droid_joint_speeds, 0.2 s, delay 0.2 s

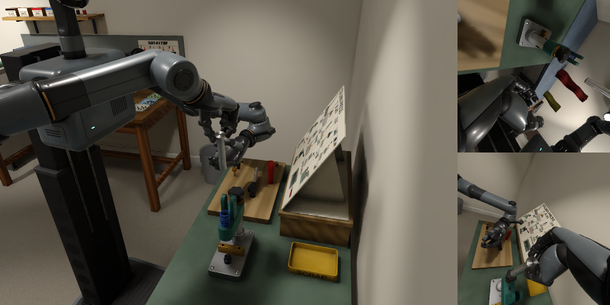R joints 84 76 -64 117 112 -52 -1, 539 -66 384, -3 13 -99, 47 88 10, 21, tips 17 25 123, 25 63 125, 6 63 124, -14 43 56. L joints 20 42 -18 95 127 -92 88, 448 87 235, -47 -76 45, 4 50 87, 31, tips 17 -23 124, 26 -71 125, 6 -71 125, -13 -41 66. Torso joints 708. Base. Camera 865 -737 742, -36 80 -48, 92 39 -4

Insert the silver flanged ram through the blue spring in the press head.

[0.15, -0.01, -0.20, 0.11, -0.68, -0.10, 1.03, 0.94, 0.000, 0.013, -0.005, 0.000, 0.000, 0.000, 0.000, -0.007, -0.005, 0.000, 0.000, 0.000, 0.09, 0.20, 0.01, 0.14, -0.32, -0.12, -0.35, 0.67, 0.000, 0.000, 0.000, 0.000, 0.000, 0.000, 0.000, 0.000, 0.000, 0.000, 0.000, 0.000, 0.000, 0.000, 0.000, 0.00]
